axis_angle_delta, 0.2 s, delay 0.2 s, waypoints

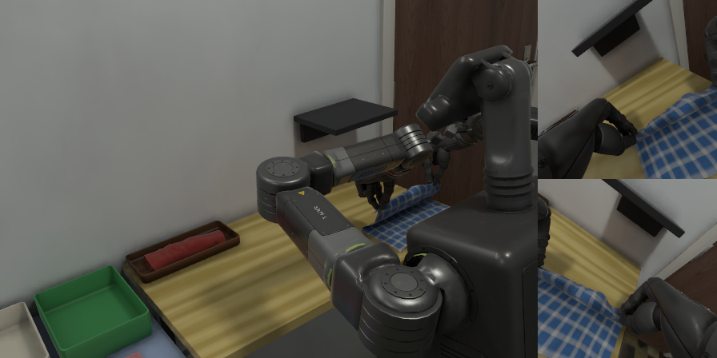R 465 -361 86, 6 10 -99, 100 0 6, 0, tips 13 39 125, 24 46 124, 6 51 125, -10 43 56, -22 42 51. L 464 -169 86, 6 -10 -99, -100 -1 -6, 0, tips 16 -39 125, 24 -48 125, 6 -49 125, -10 -43 56, -22 -42 51. Base. Camera -319 650 672, 76 -50 -41, -58 -81 -8

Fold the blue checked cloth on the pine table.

right position: 1.4 0.2 -1.0; rotation: -0.29 0.96 -0.02 0.3; thumb: 0.3 1.6 -0.6; index: -0.2 -0.6 -0.3; middle: 0.0 -0.5 -0.3; ring: 0.0 0.0 0.0; little: 0.0 0.0 0.0
left position: 1.4 0.2 -1.0; rotation: -0.65 0.60 -0.46 0.3; gripper: 0.0; thumb: 0.1 -1.6 -0.6; index: -0.3 0.8 -0.3; middle: -0.1 0.6 -0.3; ring: 0.1 0.1 0.0; little: 0.1 0.1 0.1
base: 0.0 0.0 0.0
